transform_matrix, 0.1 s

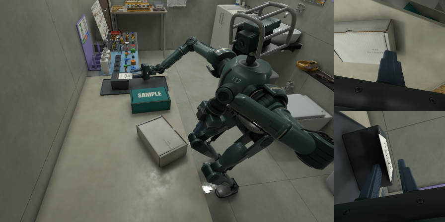R 590 -434 882, 98 18 1, 0 -1 100, 30. L 389 264 980, 34 -13 -93, 5 99 -13, 0. Base. Camera 643 739 1525, -20 -74 -65, -97 24 2
right matrix: -0.184 -0.004 0.983 0.590 0.983 -0.014 0.184 -0.434 0.014 1.000 0.006 0.882; gripper: 0.030
left matrix: -0.940 0.047 0.338 0.389 0.001 0.991 -0.134 0.264 -0.341 -0.126 -0.932 0.980; gripper: 0.000
base: 0.000 0.000 0.000

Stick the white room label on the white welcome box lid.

right matrix: -0.183 -0.004 0.983 0.590 0.983 -0.014 0.183 -0.434 0.013 1.000 0.006 0.882; gripper: 0.000
